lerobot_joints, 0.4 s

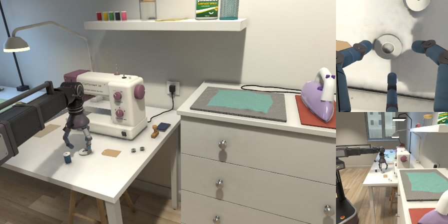R joints -60 106 127 0 -90 -60, 388 583 46, 0 0 -100, -50 87 0, 71, tips 0 -44 147, 38 22 147, -38 22 147. Torso joints 562. Camera 411 -395 579, 34 85 -40, 93 -38 -2
{"j1.pos": -59.8, "j2.pos": 106.1, "j3.pos": 126.6, "j4.pos": 0.2, "j5.pos": -89.8, "j6.pos": -60.2, "grip.pos": 50, "thumb_x.pos": 0.0, "thumb_y.pos": -44.0, "thumb_z.pos": 147.1, "index_x.pos": 37.8, "index_y.pos": 21.7, "index_z.pos": 146.6, "middle_x.pos": -37.8, "middle_y.pos": 21.9, "middle_z.pos": 146.6, "t1.pos": 561.8}

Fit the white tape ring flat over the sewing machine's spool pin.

{"j1.pos": -59.2, "j2.pos": 105.3, "j3.pos": 125.7, "j4.pos": 0.2, "j5.pos": -89.8, "j6.pos": -60.3, "grip.pos": 51, "thumb_x.pos": 0.0, "thumb_y.pos": -44.1, "thumb_z.pos": 147.1, "index_x.pos": 38.2, "index_y.pos": 22.1, "index_z.pos": 146.6, "middle_x.pos": -38.3, "middle_y.pos": 22.3, "middle_z.pos": 146.7, "t1.pos": 562.3}
